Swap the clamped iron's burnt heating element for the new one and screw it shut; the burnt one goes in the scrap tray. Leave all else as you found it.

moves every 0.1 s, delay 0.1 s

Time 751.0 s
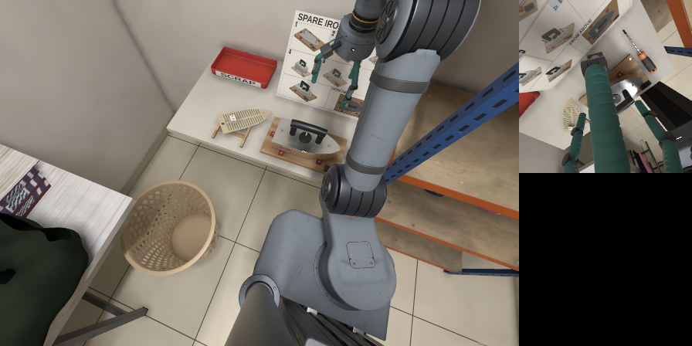C566 R561631382500600501593500463128e553546324

hold
B496500500
B485500500
B470500500
B456500500
B447500500
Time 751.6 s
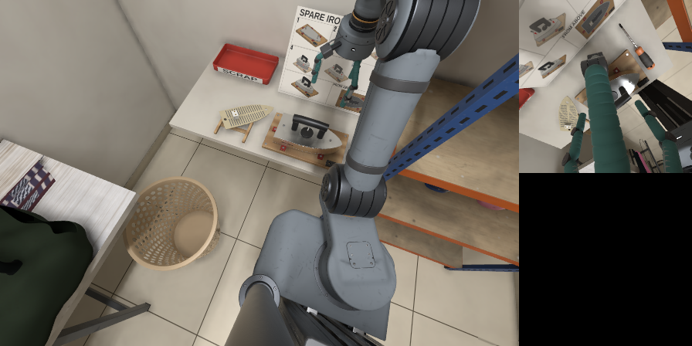C566 R561631382500600500593500463128e552546324

B442500500
B441500499
B444500499
B451500500
B462500500
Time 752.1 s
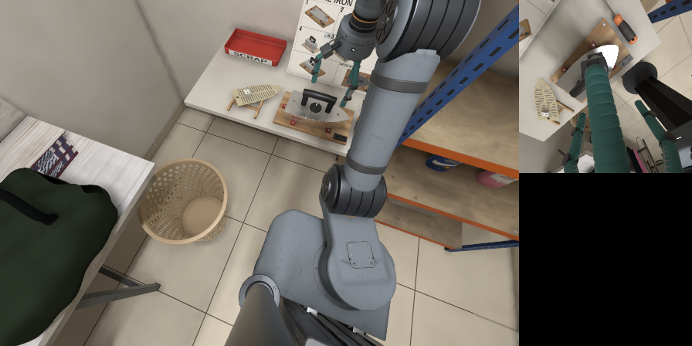C566 R561631382500600501593500463128e554546327

B476500500
B491500500
hold
hold
hold
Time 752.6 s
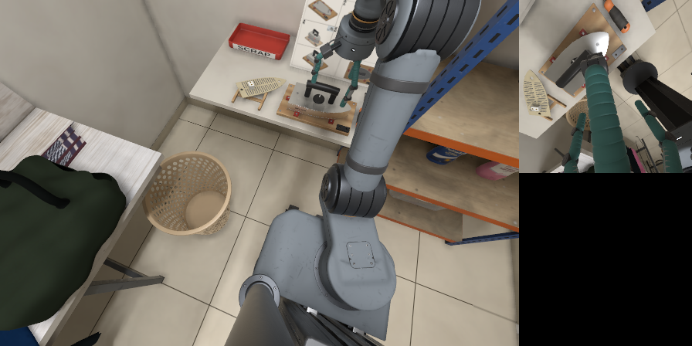C566 R561631382500600500593500463128e552546323

hold
hold
hold
hold
hold
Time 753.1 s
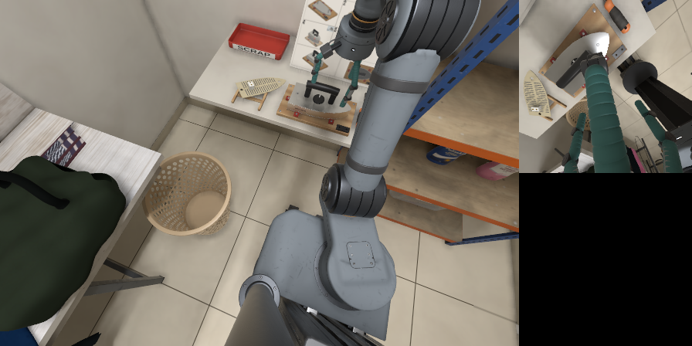C566 R561631382500600501593500463128e553546324

hold
R500495500e500495500
R500488500e500488500
R500480500e500482500
R500475500e500479499
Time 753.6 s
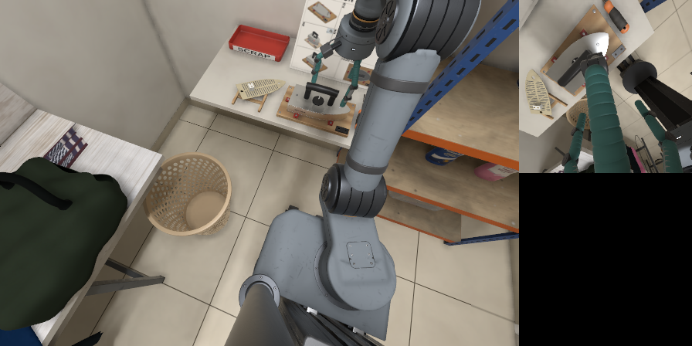C566 R561630382500600500593500463128e553547324

R500474500e500478499
R500478500e500479500
R500481500e500480500
R500481500e500480500
R500481500e500480500
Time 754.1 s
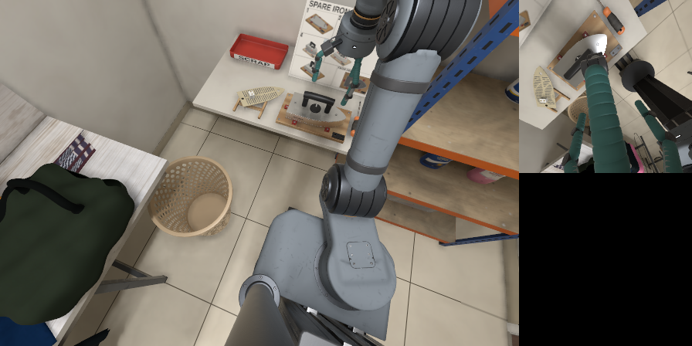C566 R561629382500600501593500463128e553547324

R500486500e500480501
hold
hold
hold
hold
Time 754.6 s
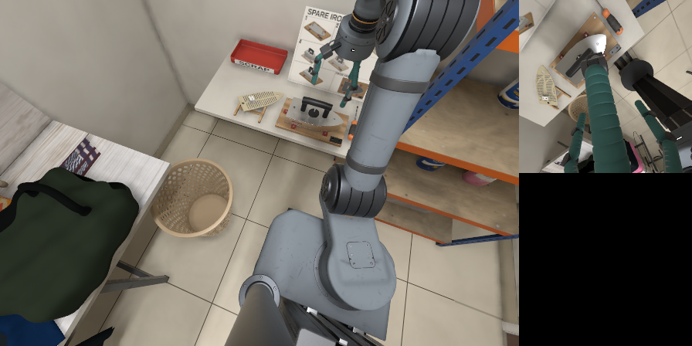C566 R561631382500600500593500463128e553546324

hold
R511507497506496499460
R522515494513492499460
R529520491519490503460
R531521491523490507460
R529519492522494509460
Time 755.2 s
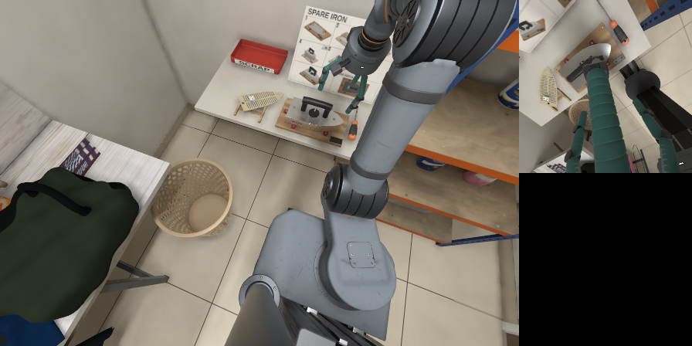C566 R568637380499599517596506473116e556541314

R524516493517500511460
R519515494513503512460
R517515495512504513462
R517517496513508516500e539508507
R518519497513514519500
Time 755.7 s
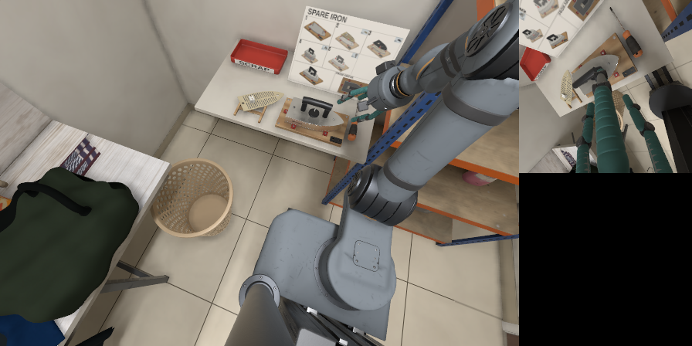C566 R580646376481586547593531480071e575540305

R518520499513519521500
R517521499513523521500
R517521499512526519500e545536515
R514519500510525516500e532539509
R508517501509523515500e525541502
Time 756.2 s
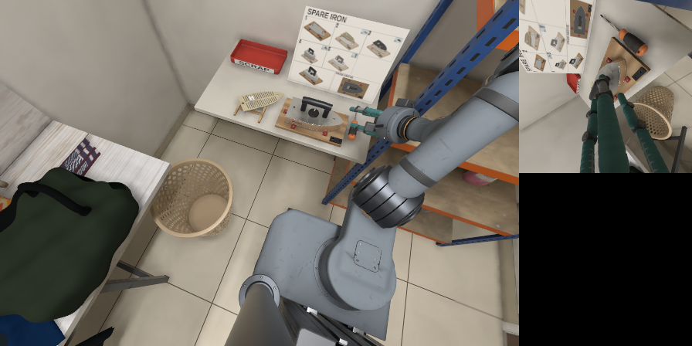C566 R589658374475563574563568463052e599553314

R508517500510525515500e520547498
R511520499512528515500e514556495
R511522499513530515500
R509524500514531514500e482565497
R508526500514530513500
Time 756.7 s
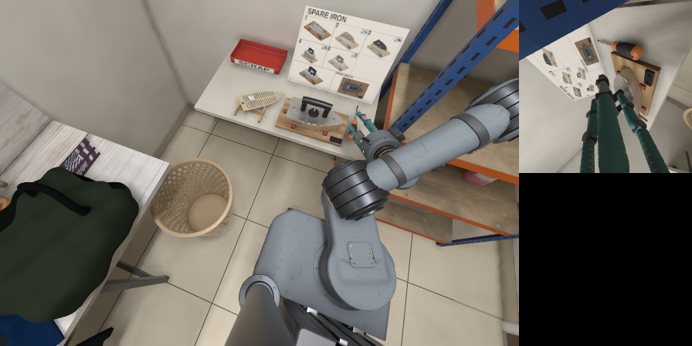C566 R594668374501541591520589460052e609582314

R506527499515528511500
R507528498511520507500
R505528499504509503500
R503518500
R501507501e490501495
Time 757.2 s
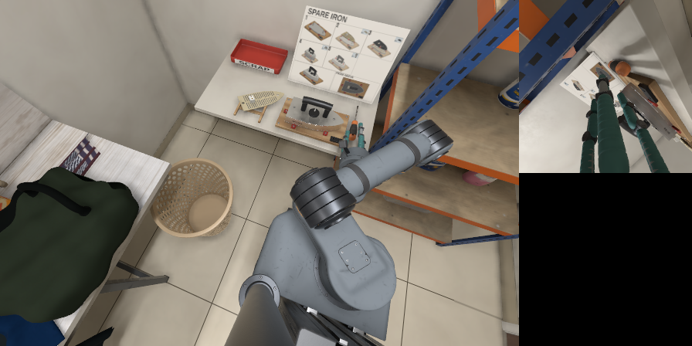C566 R598684373533524591492597477052e595613317

hold
hold
R505499509
R510499519
R511500525
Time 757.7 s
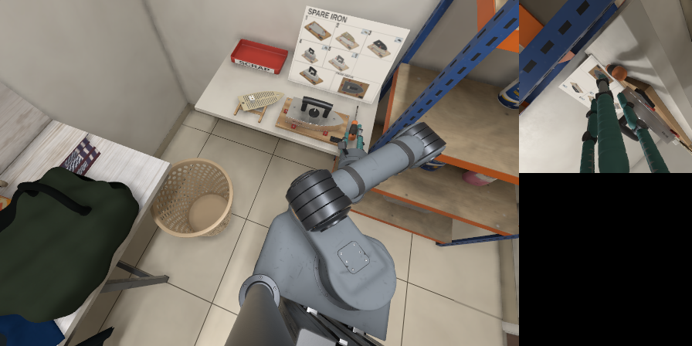C566 R598685375533524591492597477052e592612318

R510501525
R508507519500501500500
R506513512
R502515505
R501512501
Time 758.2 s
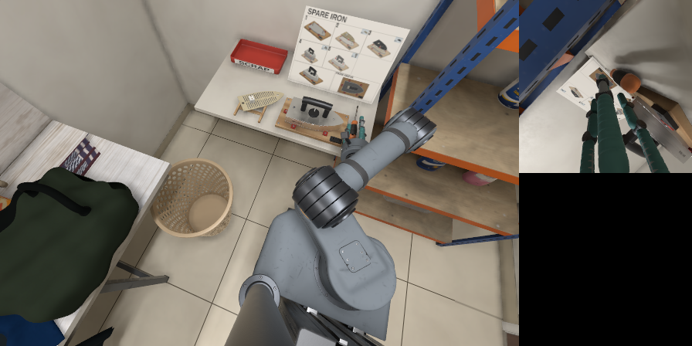C566 R603688386533524591491597477052e591613328

R501507499500499500500
R502503498500498500500
R504502498500498500500
R504502499500498500500
R505504499500497500500
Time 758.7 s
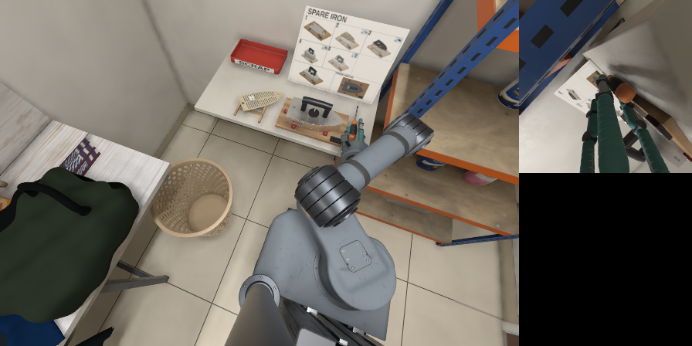C566 R604691386531524592492597477052e593617326

R506507498499497500500
R508510497499497500500
R509512497499498500500
R513512496498498499500
R515511495496499498500
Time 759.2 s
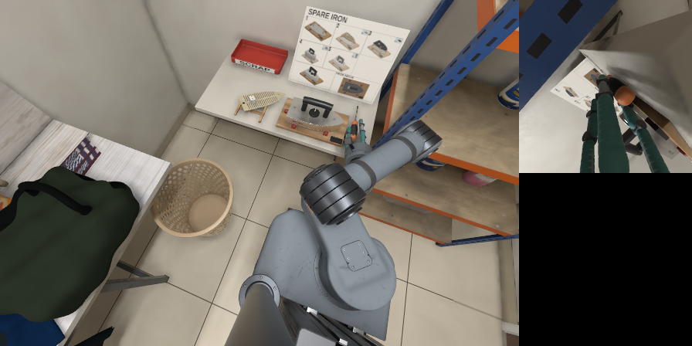C566 R606692387524522595493598480051e599619324

R513510494496501498500
R506506497
R496499500
R496498499
hold
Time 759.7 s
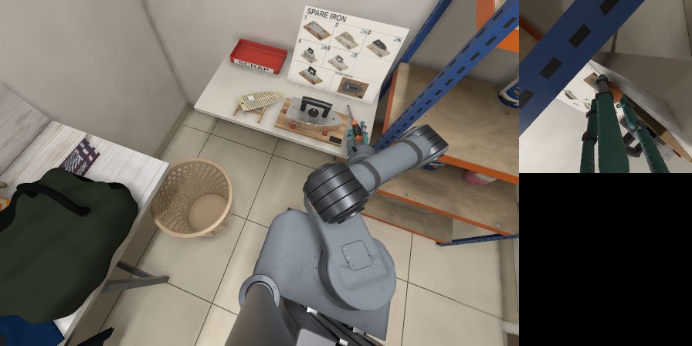C566 R607694385522524595494597477052e601619320

hold
R500500500
hold
hold
hold
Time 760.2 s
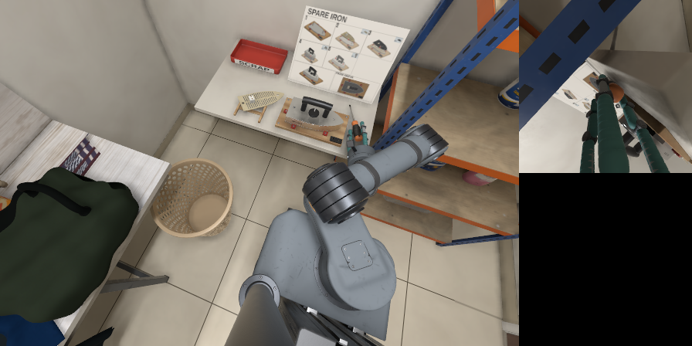C566 R607694384523524594495597477052e601619320

R500502505500487500500
R500504508500476500492
R504505504500482500500
R502504502499493501472
R496502503499498500500
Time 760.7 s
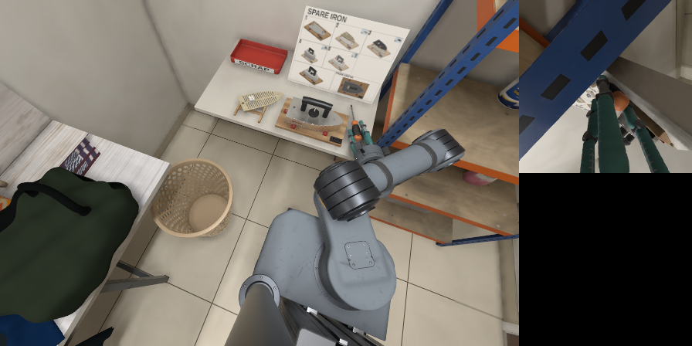C566 R607696387501524597500597476043e609619317

R498501503
R501501501500500500500
R501501501
hold
hold
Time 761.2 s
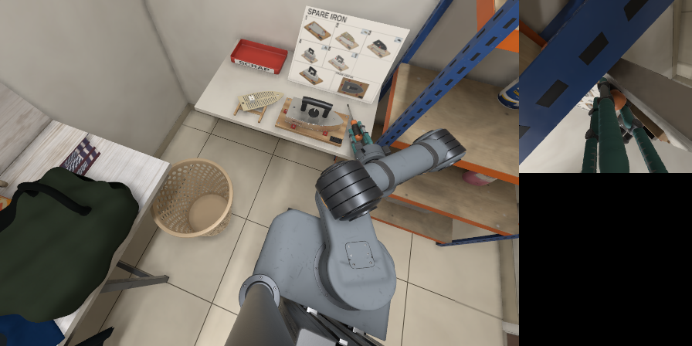C566 R607696387500524597500597476038e610619317

hold
hold
hold
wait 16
R501498500499500501500
R499482499496501506500
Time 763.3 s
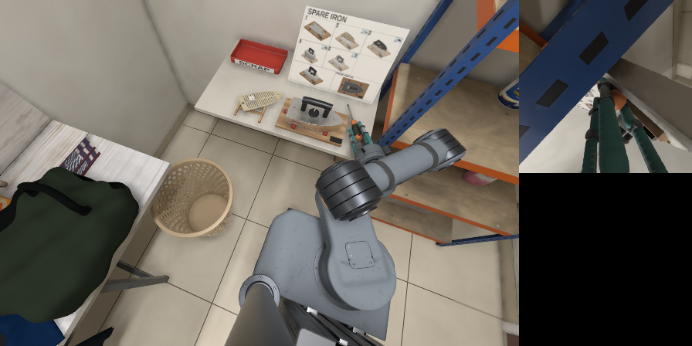C566 R607696387500525597499597475038e611619317

R497463497492503512500
R493451496486505519500
R490447498483506524500
R490448499481508525500
R490456499482509523500
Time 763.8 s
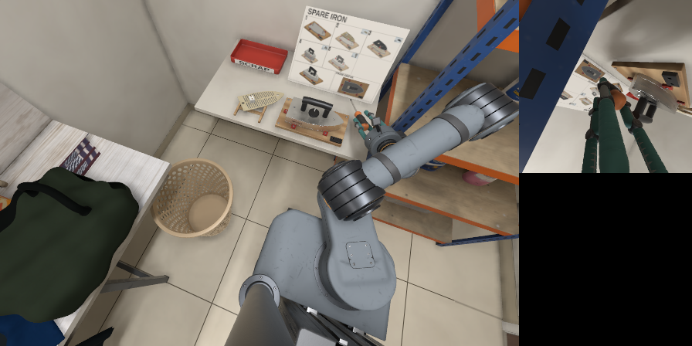C566 R604674386497546589468584455038e607587320

R489464498484510520500
R489467499485511518500
R490471500485511516500
R491478501487510513500
R493483501490509511500
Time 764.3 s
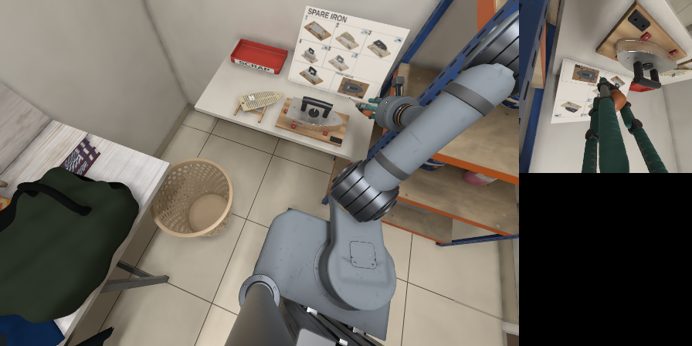C566 R598656385493569572435551444038e588552317

R493486501491509510500
R493486502490509509500
R492485502490509509500
R492485502490509509500
R492487503490510509500
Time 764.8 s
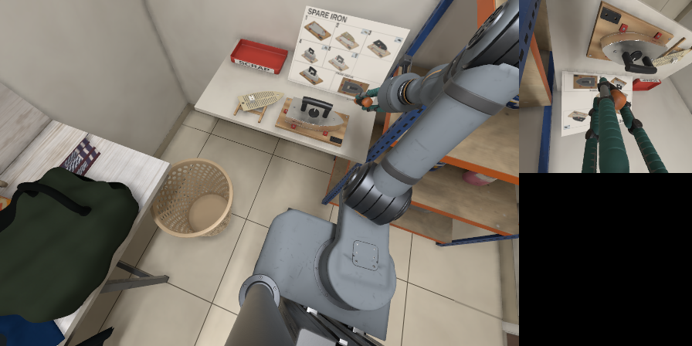C566 R594647386490581558418526449038e579543312

R492489504490511509500
R491489504489511508500e487500505
R491489503489511507500e485501508
R492490503488512506500e486503510
R490489504486514507500e487506515
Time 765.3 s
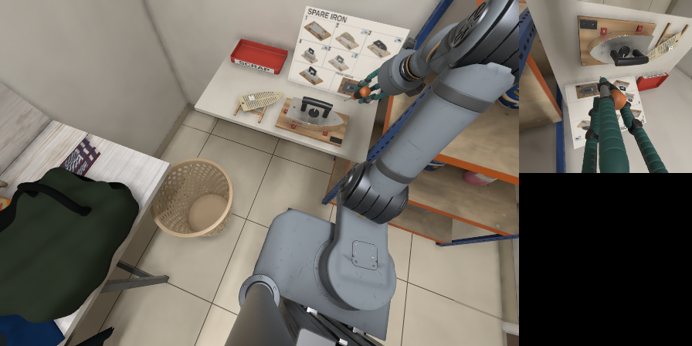C566 R590642388488589544408507462038e574543313

R485487507480520509500e488512525
R480485509474527510500
R479492510474528507500
R480500508477525504500
R486509504485517503500
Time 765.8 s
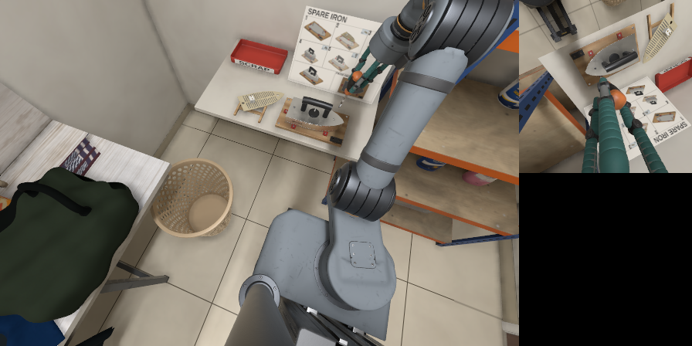C566 R581636392486598511401486506038e569551328

R493515501493508502500
R498511500498503501500
R499504500
hold
hold
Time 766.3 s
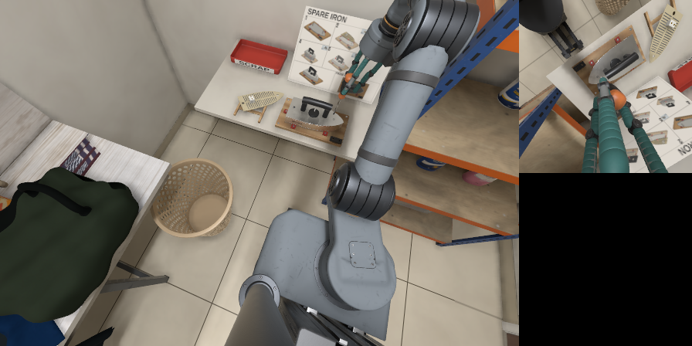C566 R578641393485599502403485519038e569558337

hold
hold
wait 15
R502504499500515500500
R504508498500528500500
R505510498500522500500
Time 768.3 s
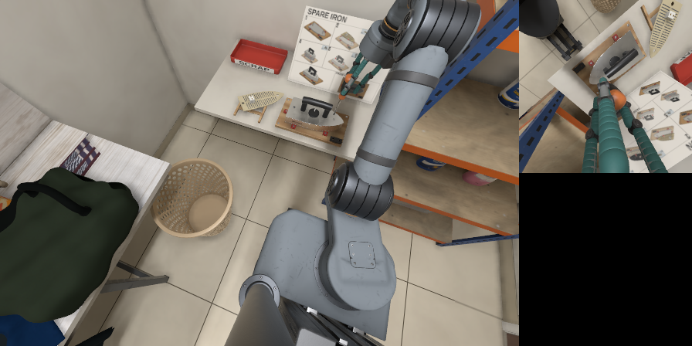C566 R579642393485599506409484539038e568557335

R505510499
R503510499
R500510499
R498509499
R498507500500496500500
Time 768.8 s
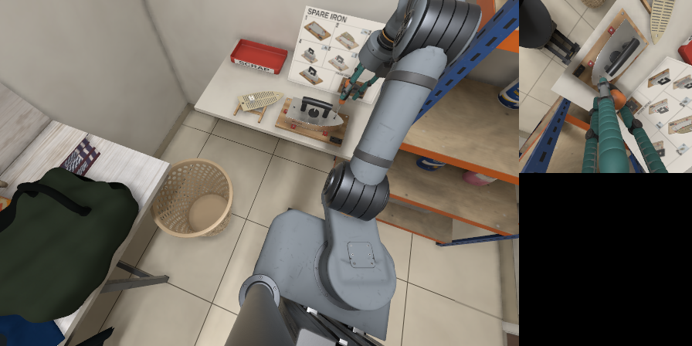C566 R580647392486599507412485545038e568558335

R501505500500477500500
R503505501499457500500
R504505502499448500500
R503505502500446500500
R502505502500446500500
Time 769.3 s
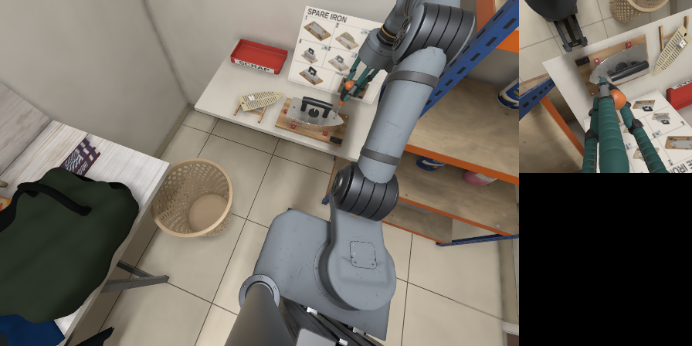C566 R581648393485599497402485486038e572562340

R502505503500446500500
R501505504501446499500
R501506504503446499500
R500506504504445499500
R500506505504445499500
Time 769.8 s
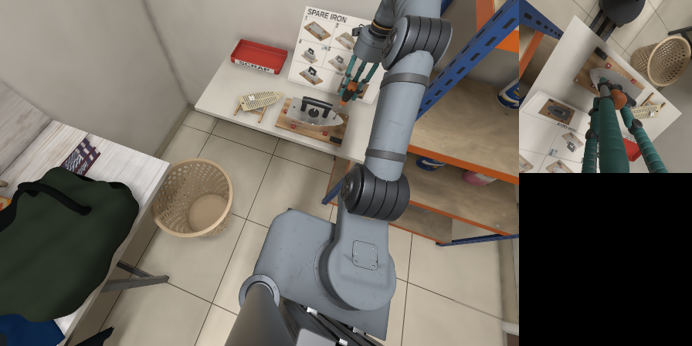C566 R581648395494599488459487410038e573570347

R499506505504445500500
R499506505504446501500
R499507504504446502500
R498507504504445503500
R498507503503445504500
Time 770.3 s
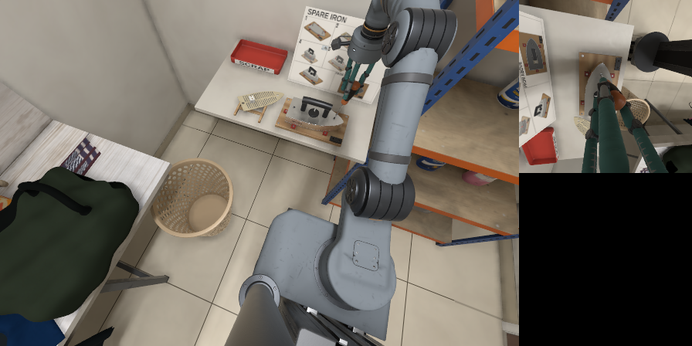C566 R581647396504600495555493417038e569565344

R498507503502445504500
R497507503501446504500
R496507502501446505500
R495507502500445504500
R495508501499445503500
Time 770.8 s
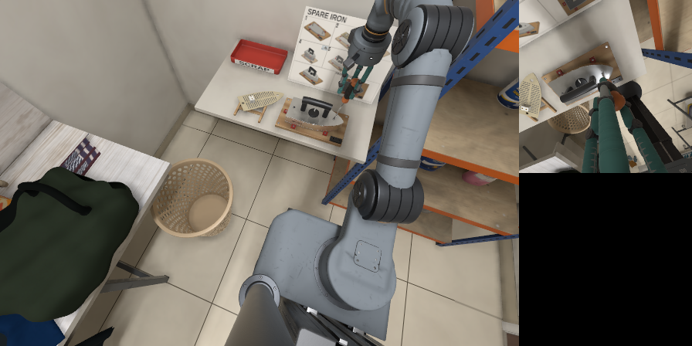C566 R580647397502600500600498502038e571562340

R495508500499446502500
R495508498499446502500
R495508497499445502500
R496508497498445502500
R497508496498446502500
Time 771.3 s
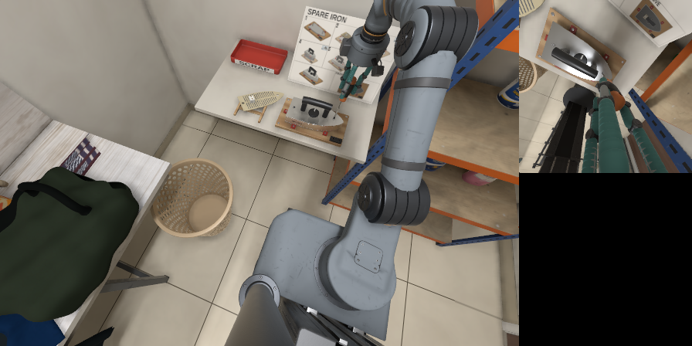C566 R578647396502600502542498591038e572561338

R498508495498449502500
R498508496498468502500
R499508498497488501500
hold
hold
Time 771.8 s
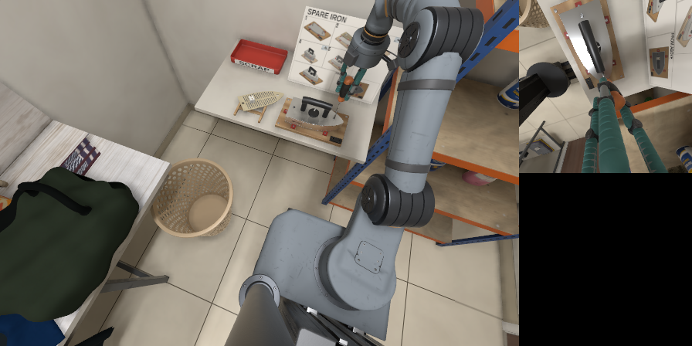C566 R578647395501600502495498600038e573561337

hold
hold
R499501498
R499495498498504501500
R499493499498525501500
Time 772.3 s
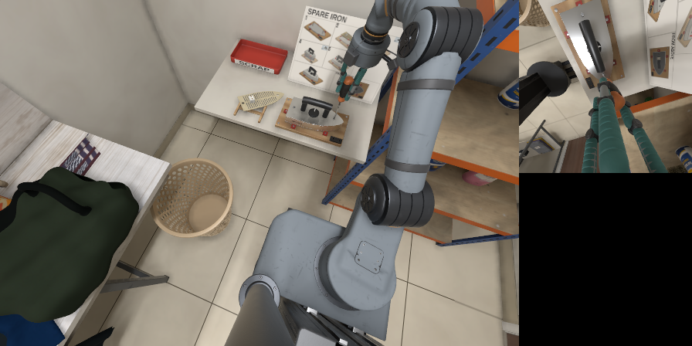C566 R578647395501600501496499600038e573561336

R501494500499547501500
R502497501500558500500
R502498501500560499500
R503498500500560499500
R502497499500559500500
